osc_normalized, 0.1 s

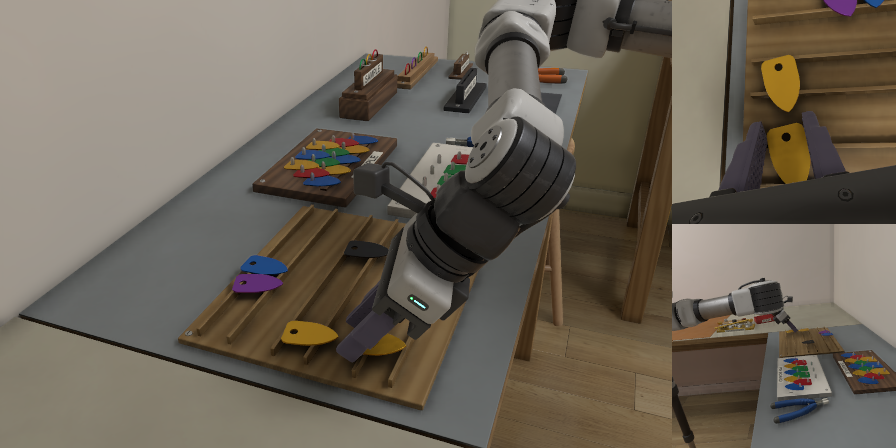R 725 282 833, 59 3 -81, 6 -100 0, 34. Camera 598 741 1230, 26 -83 -50, -96 -28 -4

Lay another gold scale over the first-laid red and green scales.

[-0.001, -0.043, 0.038, 0.000, 0.000, 0.000, 0.46]
